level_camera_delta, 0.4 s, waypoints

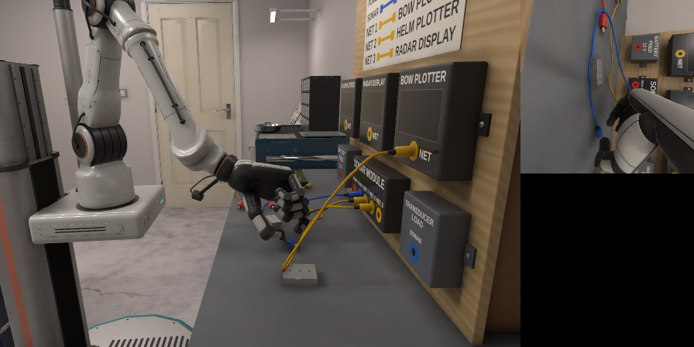R 67 298 663, 45 64 -62, 81 0 59, 14, tips 25 41 155, 25 92 157, 9 62 105, -14 57 94, -30 55 85. Base. Camera 1175, 0 23 97, 100 1 0

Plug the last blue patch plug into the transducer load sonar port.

R502521500494500496499t500500500i500500500m500500500r500501499l500500500 B500500500
